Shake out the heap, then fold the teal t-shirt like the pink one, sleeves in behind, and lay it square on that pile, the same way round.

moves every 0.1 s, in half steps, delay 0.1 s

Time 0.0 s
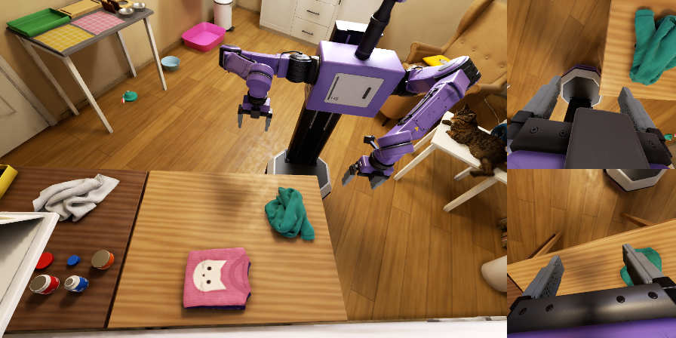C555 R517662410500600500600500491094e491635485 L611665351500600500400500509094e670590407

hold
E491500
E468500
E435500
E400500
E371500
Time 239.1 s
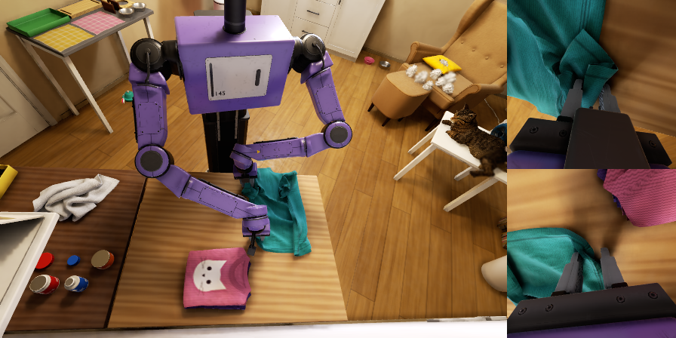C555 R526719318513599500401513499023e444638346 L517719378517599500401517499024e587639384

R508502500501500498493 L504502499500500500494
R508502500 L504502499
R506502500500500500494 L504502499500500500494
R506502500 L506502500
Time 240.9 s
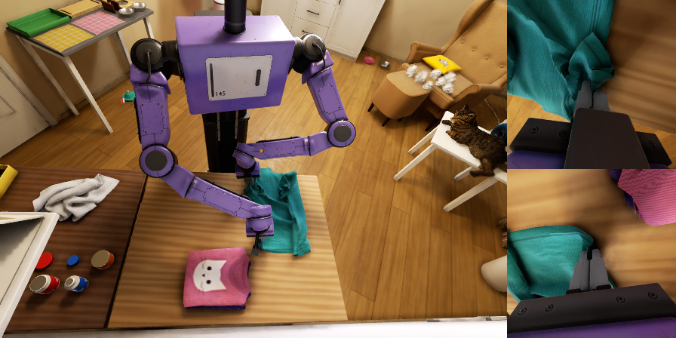C555 R529718318513599500401513499005e447637346 L519716378516599500401516499007e590637384

R502472499497500512500 L514440504501500513500
R505472497496500514500 L519440505500500516500
R509476498494500515500 L526442505501500521500
R513478499493500517500 L532448504500500523500
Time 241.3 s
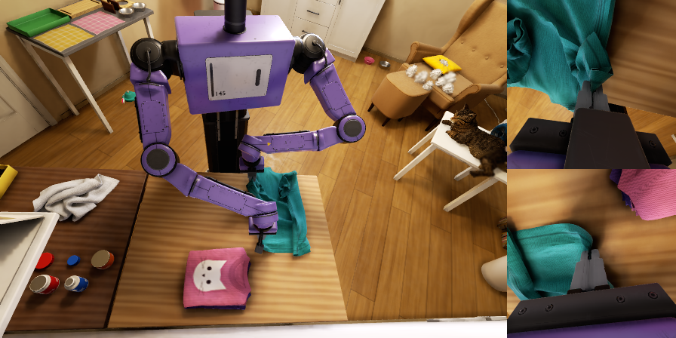C555 R529713318507600499400507499003e449635345 L521706378509600500400509498007e597632386

R514482502493500517500 L538456506500500523500e576476564
R514488502493500517500 L542470507498500524500
R515492500492500516500 L545480508500500525500
R517494498492498516500e547498517 L550490507499500527500
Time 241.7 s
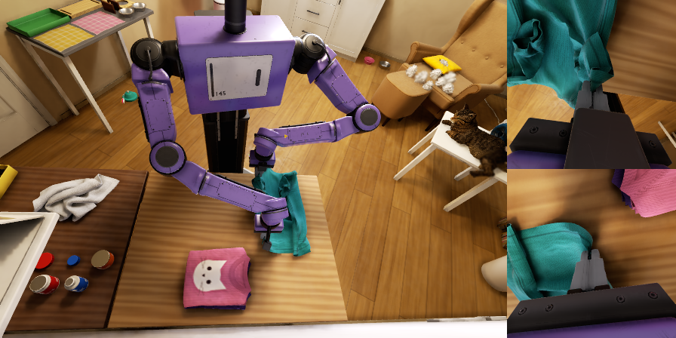C555 R531710318497600495400497499003e456632345 L527698379496600500400496498007e610627395

R519494499492498514500e549498517 L552492506499500527500
R518496501493500513500 L548496507500500523500
R514498502496500509500 L540496504499500518500
R508500500497500505500 L524498502
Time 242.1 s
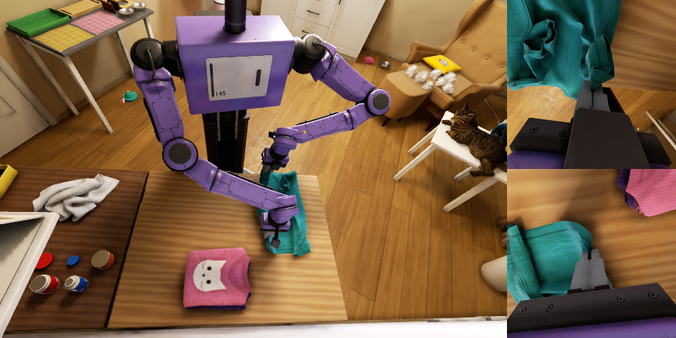C555 R534709318489599491401488498003e464631347 L535697380481598500402481498007e621622411

R502500499
hold
hold
hold
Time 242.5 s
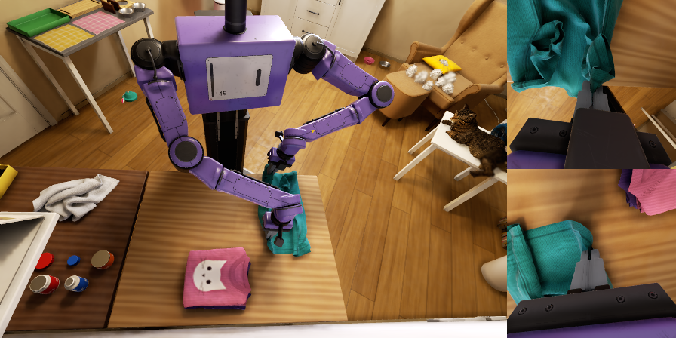C555 R535709318486598489401486499003e466631348 L538697380476597500403476499007e624620416

hold
hold
R504500501499500502500 L506504500499500504500
R506500500499500504500 L515510500500500506500
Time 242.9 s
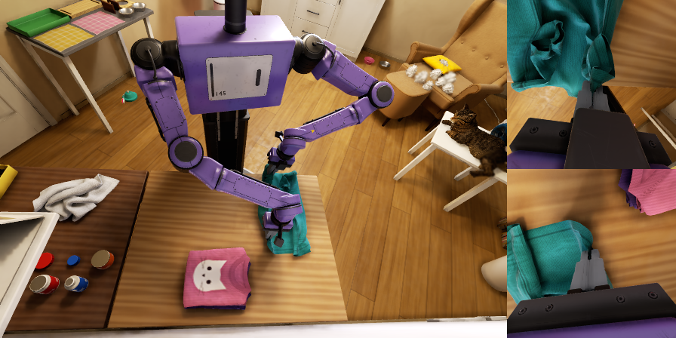C555 R535709318486598489401486499003e466631348 L538697380476597500403476499007e624620416

R512500501497500505500 L527518499499500512500
R516502500494498507500 L533524500500500516500
R518504501492498506500 L537528500499500520500
R518506501492498506500 L535532499499500520500
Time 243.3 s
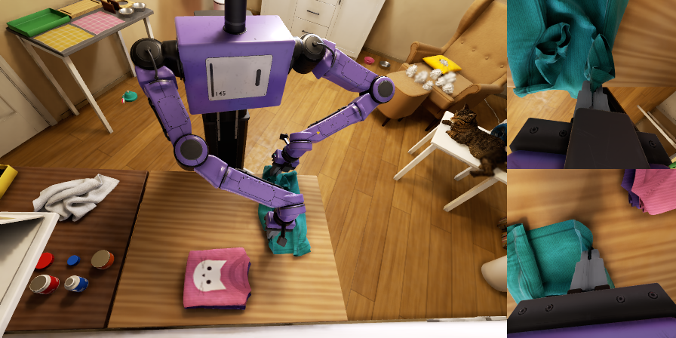C555 R537710318483598487401483499003e470630350 L542700380469595500405469499007e626619421

R516510500492500506500 L532534498499500520500
R516512500492500506500 L529536499499500518500
R516516500492498506500 L527538499499500518500
R514518502491498504500 L527540501499500518500
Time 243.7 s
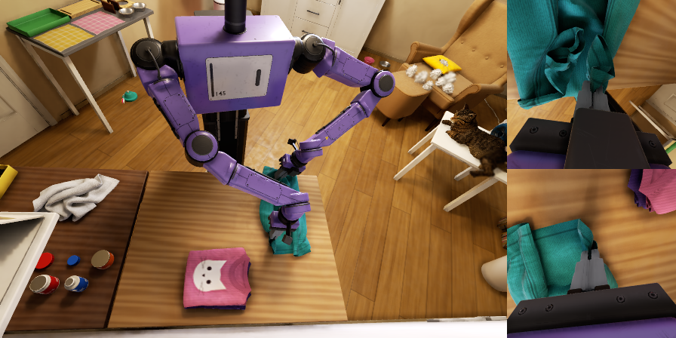C555 R540711318480597483402480499003e476630354 L548705380459591499409459499007e627617428

R512518503493498504500 L521536499500498516500
R508514502493498502500 L515528500499498512500
R504510499 L506518500
R502504499 L504508499499500502500
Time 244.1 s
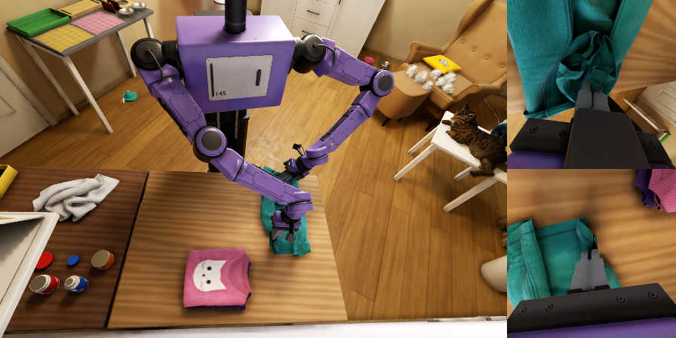C555 R542714318478595479403477499003e481631358 L551711380450587499413450498007e627617430

L500502500
L500500500
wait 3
R502502501499500496513 L506500500500500500511
R506500500501500490521 L512496501500500500519
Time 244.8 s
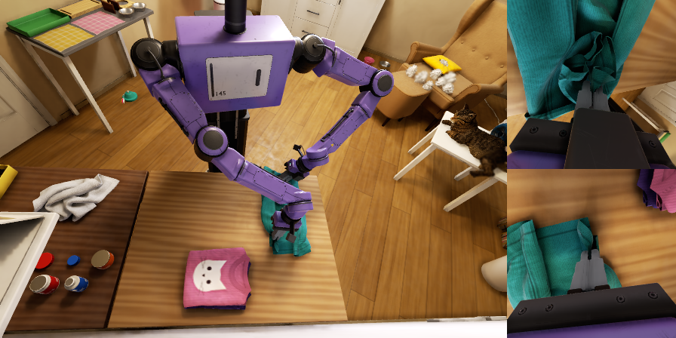C555 R542714318478595478403477499003e482631359 L551712380450587499413450498007e627617430

R508484502501500482500 L520478501
R506462502504502478503e431494447 L524458502500502500500
R499440504505500474500e414490436 L527440499499504498500
R493432504505500472503e408488440 L527432499498508493504
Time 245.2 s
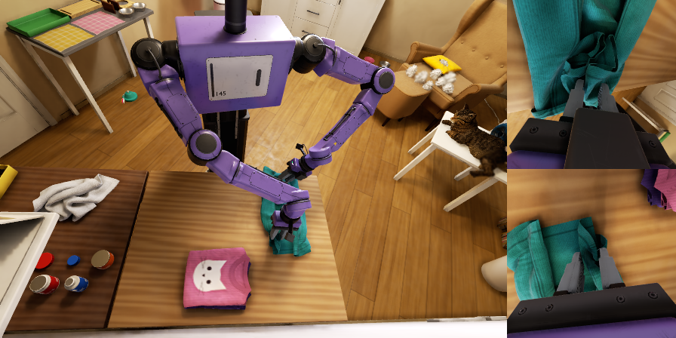C555 R544712318486597479401485499027e476630354 L554709380450587499413450499026e628615433

R485430500506500470500e403484445 L529432491495514486500
R482436497506500469500e405486454 L529438483493522481503
R475442491508500469500e403488462 L531444469490526477500
R472446488508500469504e404492470 L531450461490528477500
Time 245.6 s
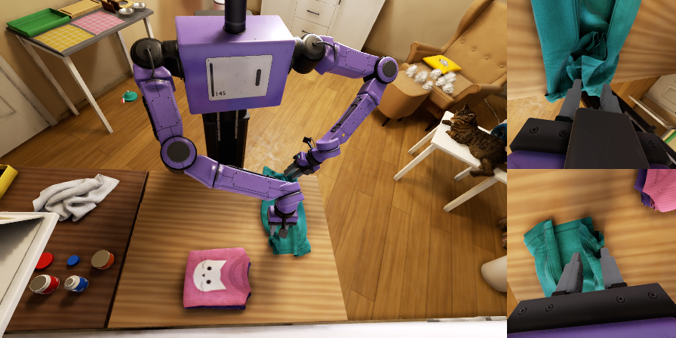C555 R542701318502598481400502499030e460628345 L559698379456590500411456506033e629610438

R470458488507500475500 L525458459491524479500
R474466489506500479500 L519470466494518484500
L512482478496512491500
R493492496 L507494489497506495500
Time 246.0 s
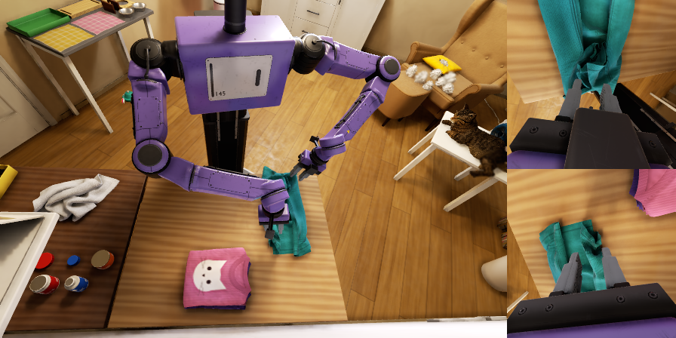C555 R537693317518597484402518499034e446627341 L563690372467594500408468521033e629608435

hold
hold
L499500502
hold
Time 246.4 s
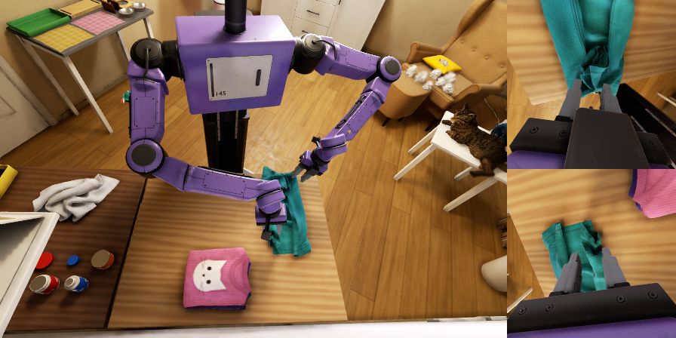C555 R536692316521597485402521499034e444627340 L564690371469595500408470524033e629608434

R500500500502504501500 L501500496500502500500
R501500498504510501500 L504500485497508497500
R501500496508518502500 L509500467495516497500e499512481
R500502494512526501500 L513500450491524494500
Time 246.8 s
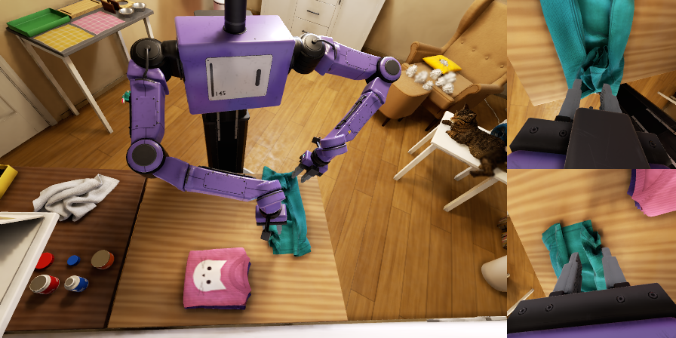C555 R537692316520597486402520502034e444627340 L565690370469595500408471527033e629608433

R500502494516534502500 L516502438487530493500
R500502494518538503500e518502503 L517504434486534492500
R502502494518538503500 L518504432486536492500
R501504496518538503500 L517504434486536492500
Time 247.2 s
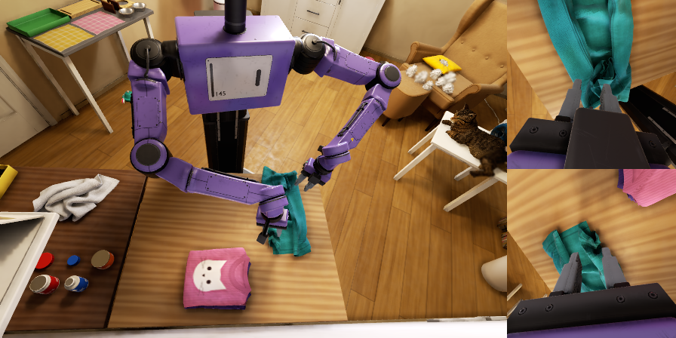C555 R536693315516598491404518522034e447626340 L567690360473596498413476544033e628611427

R501506496518538503500 L517504434486534490500
R501506496518538503500 L515506436486534492500
R501506496518538503500e519502505 L513506437486534492500
R501506496518538503500 L513506437486534492500
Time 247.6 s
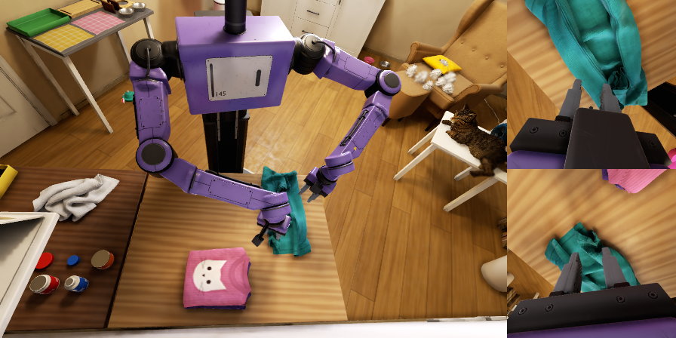C555 R537694314514599498412513545034e450626341 L570691349477597496423484562033e627613419

R502508499518538503500 L511506437486534490500e485516463
R503508497518540503500 L510508439486534490500
R505508497518540503500 L508510440486536492500
R505508497518538503500 L508510440487534493500
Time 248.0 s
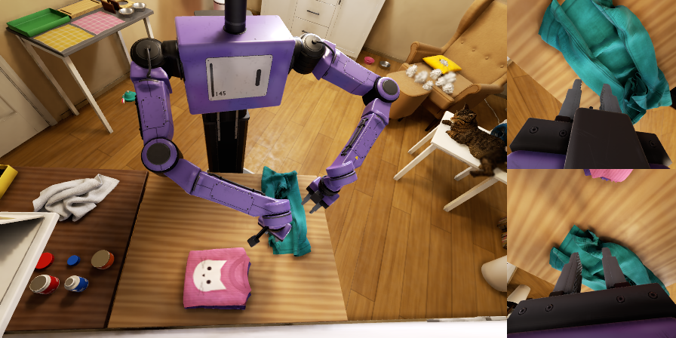C555 R537695314513599506424506565034e453626342 L572692339481598493437493577033e624615413

R503508497515538504509 L507510442491534494504
R503510497512540503500e513506506 L507512444500532494500
R503512497507542504517e511508505 L504516447503532495500
R503514497505542503500 L503520449507532496500
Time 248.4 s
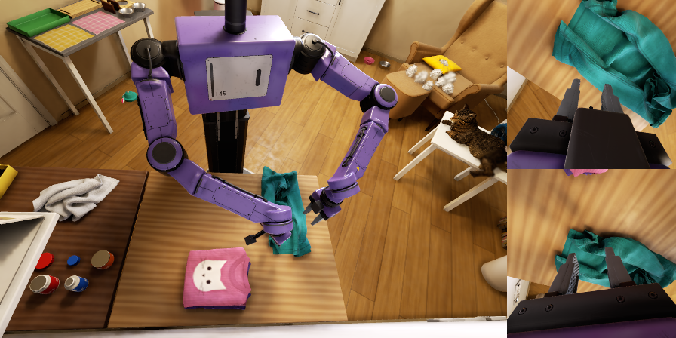C555 R538697313513598511443498582051e456627343 L573695328483598494456498590037e619617403

R505516495505542505507 L503524449507532496503
R505518497505542505500 L503528449509532496500
R507520498505542503508 L503532449507532496500
R505522497505542503500 L503536451507532496500e441526443
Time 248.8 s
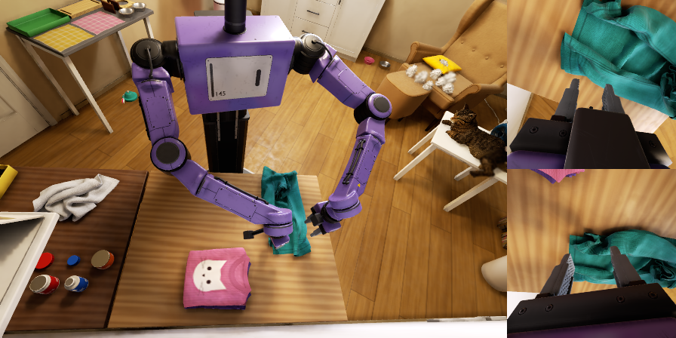C555 R539699313513598511462495592066e458627343 L573699320484599501471494596040e613619395

R505524495505542503508 L503538451507532496504e434528445
R505524497505542505500 L500540452509530496500
R505522497503538505504e514512510 L501536457507528496500
R504518499503532503500 L499530465505524495500
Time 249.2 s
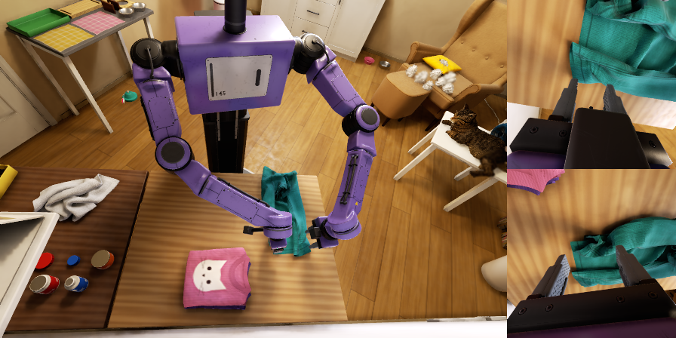C555 R540703312514598511486491599078e460627344 L573705312487599509489489599044e602624385

R502512499502522501500 L500522477503516497500
R502506501
L501504496
hold
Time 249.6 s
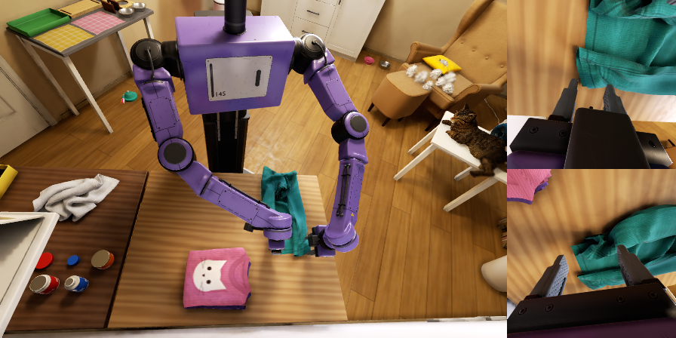C555 R540705312514598510499490599078e461629345 L573708308489599513498487599044e592626379

hold
hold
R500508500501500502500 L498506499501500498500
R502518501501500504500 L498514499
R504532501502498507500 L498526499503502497500
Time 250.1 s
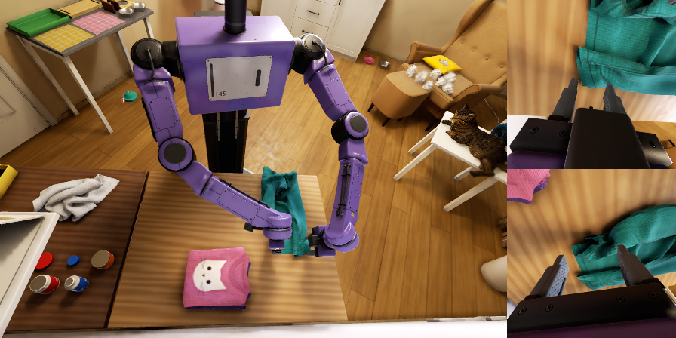C555 R540705312514598510499490599078e462629345 L573709308489599512498487599044e592626379

R504540499502498507500 L501530498503502495500
R504532499e538514529 L501524498
Re519518524
R500504500e504524518 L500504500
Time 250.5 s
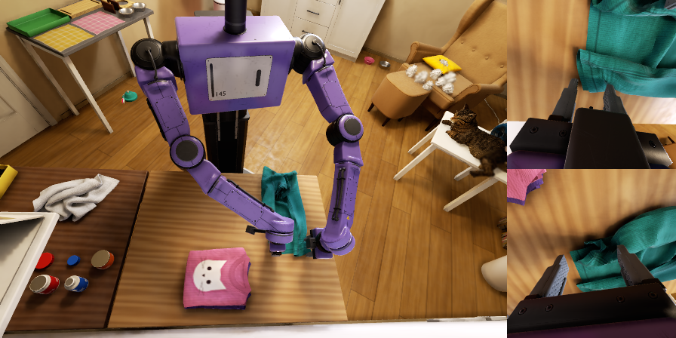C555 R541711312510599512498488599078e469630349 L573713308492599514499486599044e587628377

Re500524515 L500500500500500500503
R500512500499500502500 L500508500501500498500
R503528497499500504500 L501520498
R502542507502498507500 L499528498501502496500
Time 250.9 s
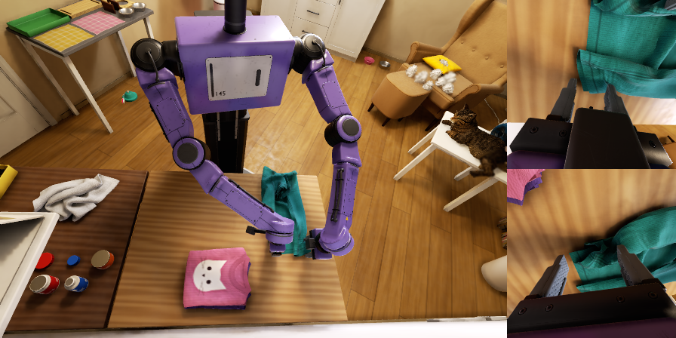C555 R541712312510599512498488599078e470634352 L573714308492599514499486599047e587628377

R502538509502498507500 L499528498503502497500
R499522504501500504500e561474535 L498518499
R499508498 L500510500
hold
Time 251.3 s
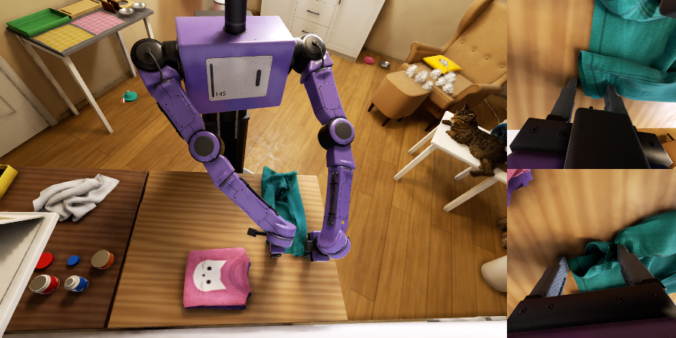C555 R541718313507599513498487599078e481631358 L573718307494599516499484599047e580630375

R499502496
hold
hold
hold
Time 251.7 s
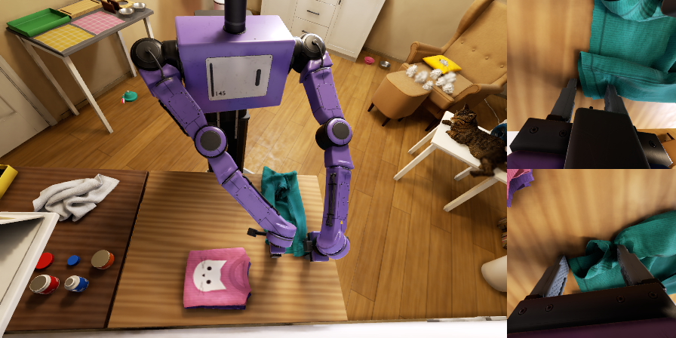C555 R541718312507599513499487599078e483629359 L573718307494599516499484599047e579630375

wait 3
L499502498
hold
hold
R500502500500500500500
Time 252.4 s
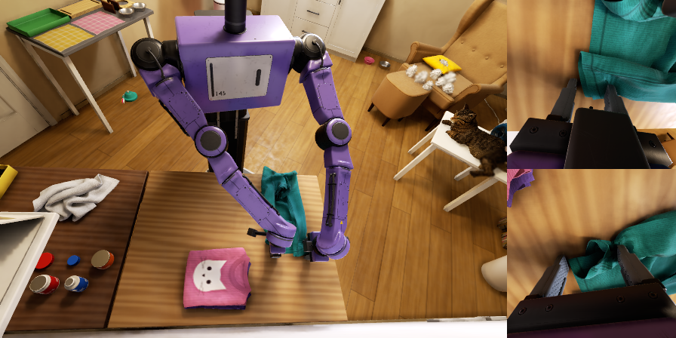C555 R541718312507599513499488599078e483629359 L573718307494599516499484599046e579630375

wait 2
L500502500500500500500
R500504500501500496500 L500504500502500499500
R500504500500502492500 L500504500506500500500
R500504500501502488500 L500506500508500500500
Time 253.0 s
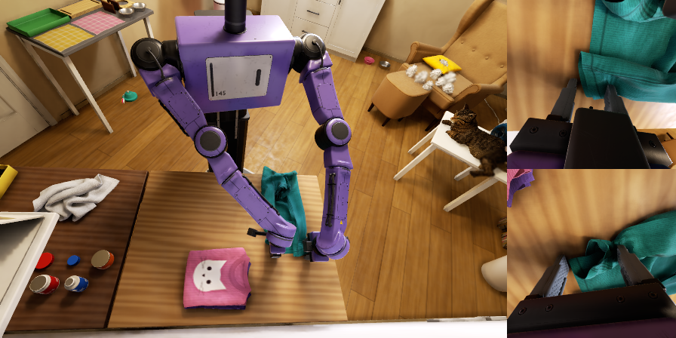C555 R541718312507599512499488599078e483630359 L573718307495599516499484599047e579630375

R498506499501502488500 L499506502508500500500
hold
R500506500 L499506504
hold
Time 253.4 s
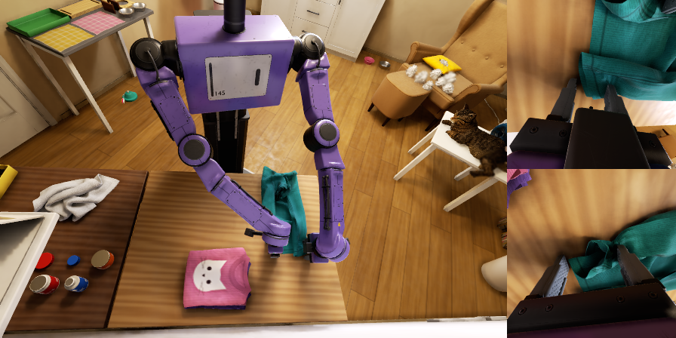C555 R541718312514598512499488599078e473633353 L573718307495598519499481598047e569630372

hold
hold
R498506499502500499492 L499506502502500501494
L499506504
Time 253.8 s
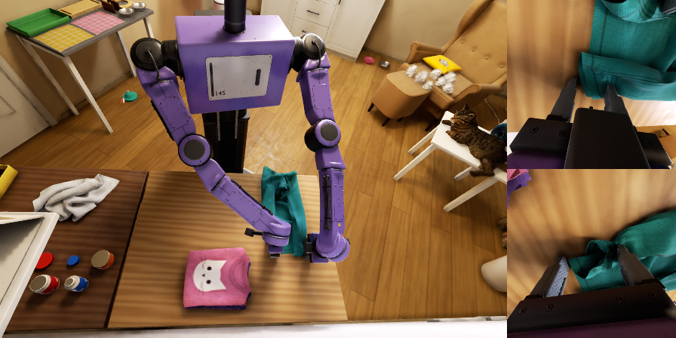C555 R541718312513598511499489599078e473633353 L573718307496598519499481598047e570630372

R499504502502500499490 L498506506501500502496
hold
R501504502502500501493 L500504508499500502493
hold
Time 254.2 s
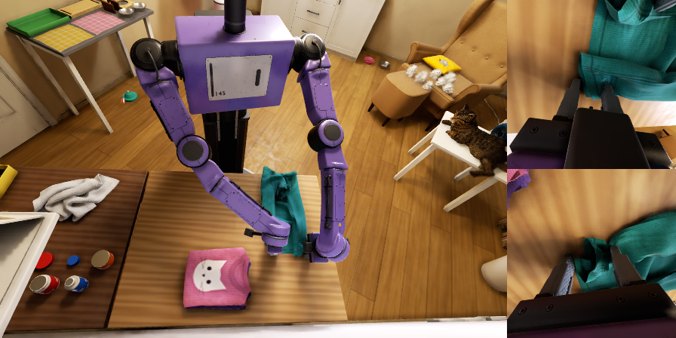C555 R541718312514598512499488599052e472633353 L573718307495598519499481598030e572630373

R501504502500498500491 L500502508500500500496
L500504508
R501502502501498498491 L500502508499500502494
R501504502 L500504508
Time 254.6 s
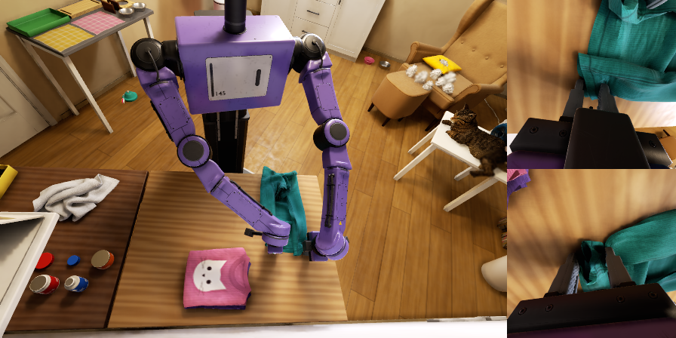C555 R541719312513598512499488599034e472633353 L573719309495598519499481598020e577630374

R501502502501500498492 L500502506499498502495
R501504502 L500504506
R499504502500500500490 L500504506500500500495
L500504506498500499500
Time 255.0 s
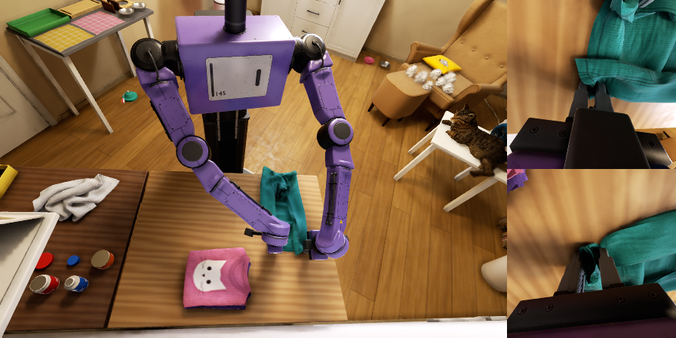C555 R541719313514598512498488599017e471634353 L573719310494598518499482598011e581630376

R500504500500500500492 L500504506498500499497
L500504506
R500506500498500499495 L501504504499500502500
R500506500500500500495 L501504504
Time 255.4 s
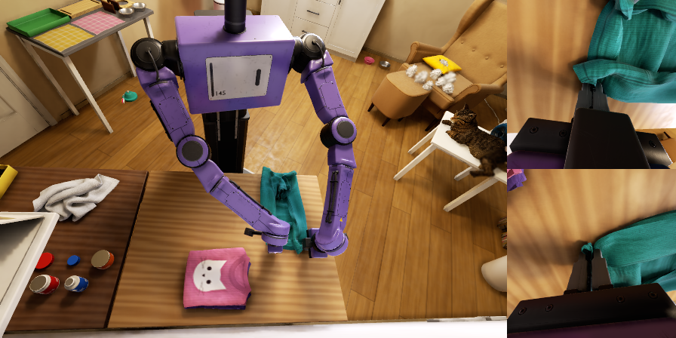C555 R541719313514598512498488599006e471634353 L573719311494598517498483598006e584630377

L501504504498500501495
hold
L501506502
hold
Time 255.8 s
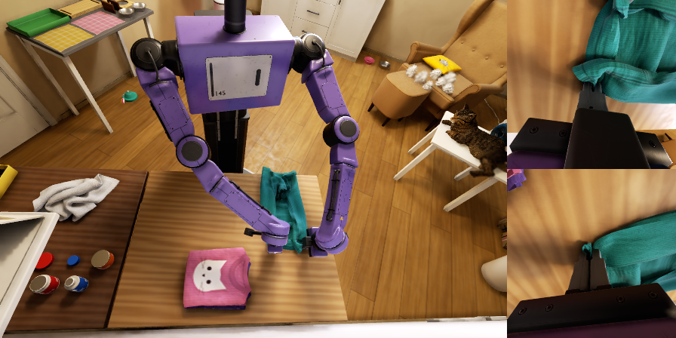C555 R541719313514598512498488599006e471634353 L573719311494598516499484599003e586630378

hold
R499492502498500501500 L501492502498500501500
R498478506495500503500 L500478506495500503500
R499458510493500504500 L501456511489500503500
R500440516493500504500 L500440516486500505500
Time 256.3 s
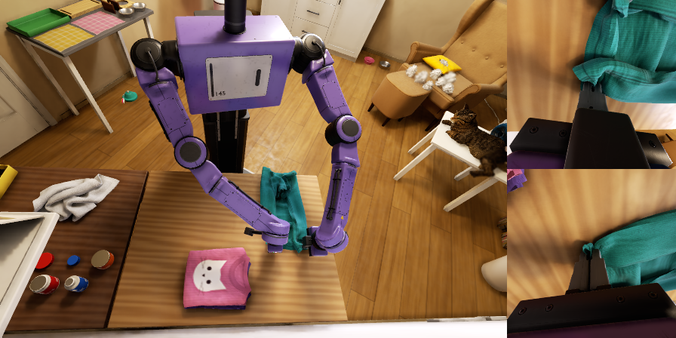C555 R541718313514598511499489599006e469634352 L573718312493599515499485599003e589629379

R500430523489500503500 L500428525482502504500
R499430529485498502500e446482469 L498428531482502504500e580466556
R497432534482498499500 L499430537481504501500
R496436540482496499500 L497434541481504501500
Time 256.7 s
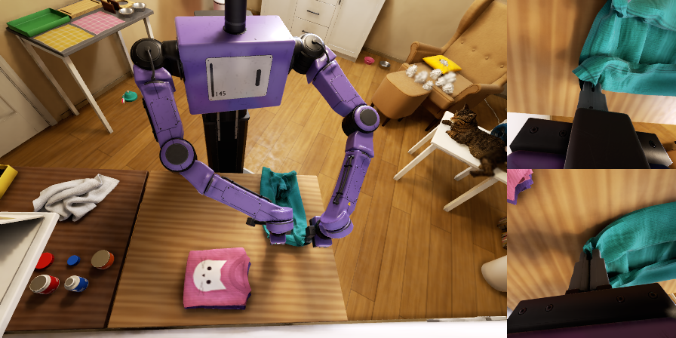C555 R541707316512599505499495600006e461630346 L573707315492599506499494600003e603622386

R496440545482496499500 L496438545481504501500
R497444549482496499500 L495444550481504501500
R499448551480498499500e477480486 L496450555481504501500
R496452553480498499500e482482489 L497452557479504501500
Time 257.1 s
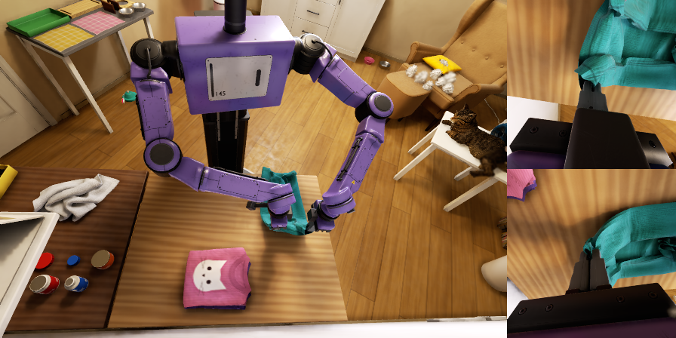C555 R541696324512599493496508600006e452625341 L573696324491599493502507600003e617616399

R497458559480498499500e488484491 L497456559479504501500
R496460561479498501500e496480493 L496458563479504501500
R497466565477498500500e503484495 L497466567479504501500
R497472567477496500500 L496470569479504501500
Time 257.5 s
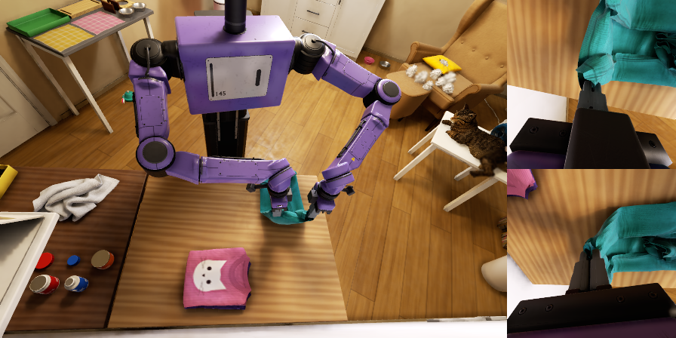C555 R540689333513598482496518598006e450623340 L572689332491598483504518598003e623613409

R496478569478496498500 L496480569479506501500
R496484569480496499500 L496484569479506501500
R496488569480498499500e526490503 L496490571479506501500
R497492567480498499500e530496506 L496490571479504503500
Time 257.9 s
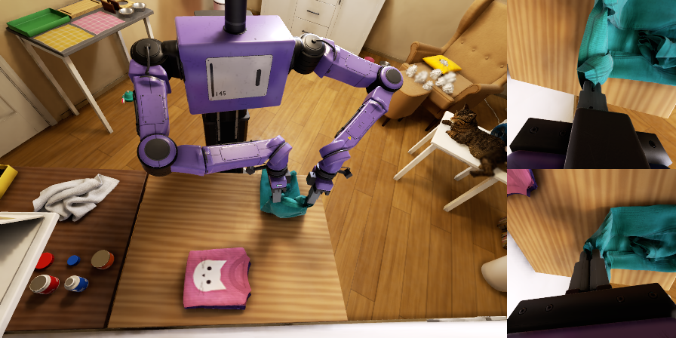C555 R540685344514594470494531595006e452621339 L572685344490595471506530595003e628610423

R499494560482498499500e529502508 L496494563481504501500
R498496547486498498500 L497496549485502502500
R499498529492498500500 L499498529492502500500
L499500512
